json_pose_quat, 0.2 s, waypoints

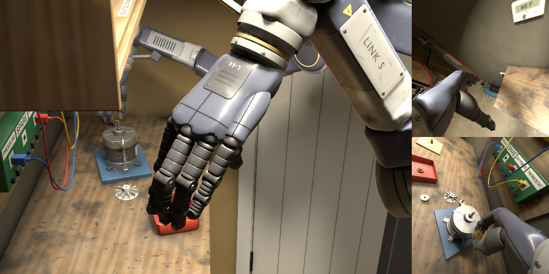R 434 -611 977, -1 0 -100, 87 49 -1, 19, tips 15 26 125, 24 61 126, 6 60 126, -10 40 66, -21 39 59. L 627 278 1352, 4 -8 -100, -93 -36 -1, 96, tips 15 12 123, 21 -106 124, 4 -106 125, -13 -107 122, -28 -104 102. Base. Camera 850 722 1678, -40 -78 -48, -89 46 0
{"right": {"position": [0.434, -0.611, 0.977], "rotation": [0.003, -0.505, -0.863, 0.002], "gripper": 0.019, "thumb": [0.015, 0.026, 0.125], "index": [0.024, 0.061, 0.126], "middle": [0.006, 0.060, 0.126], "ring": [-0.010, 0.040, 0.066], "little": [-0.021, 0.039, 0.059]}, "left": {"position": [0.627, 0.278, 1.352], "rotation": [0.024, 0.824, -0.564, 0.040], "gripper": 0.096, "thumb": [0.015, 0.012, 0.123], "index": [0.021, -0.106, 0.124], "middle": [0.004, -0.106, 0.125], "ring": [-0.013, -0.107, 0.122], "little": [-0.028, -0.104, 0.102]}, "base": [0.000, 0.000, 0.000]}

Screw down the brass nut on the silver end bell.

{"right": {"rotation": [0.005, -0.676, -0.737, 0.001], "gripper": 0.003, "thumb": [0.016, 0.037, 0.122], "index": [0.023, 0.056, 0.125], "middle": [0.006, 0.058, 0.124], "ring": [-0.010, 0.040, 0.065]}, "left": {"position": [0.626, 0.278, 1.353], "rotation": [0.022, 0.824, -0.565, 0.039]}}
